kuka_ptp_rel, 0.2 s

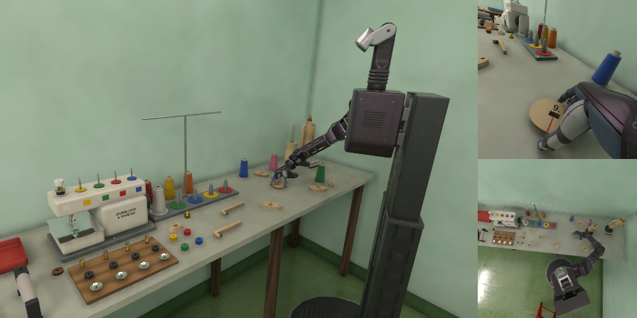R joints 22 59 -56 67 135 -30 -52, 431 -313 14, -9 46 -89, 97 23 2, 46, tips 12 -1 105, 12 79 106, 5 37 62, -9 34 56, -18 33 50. Torso joints 762. Base. Camera 107 1169 625, 34 -89 -30, -93 -37 5

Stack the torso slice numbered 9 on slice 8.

PTP_REL {A1 -0.41, A2 -0.61, A3 1.10, A4 -1.29, A5 1.06, A6 -1.45, A7 -1.22}
GRIP(42.5)
SET_thumb({thumb_x 0.1, thumb_y 2.4, thumb_z 0.1})
SET_index({index_x 0.1, index_y -2.6, index_z 0.2})
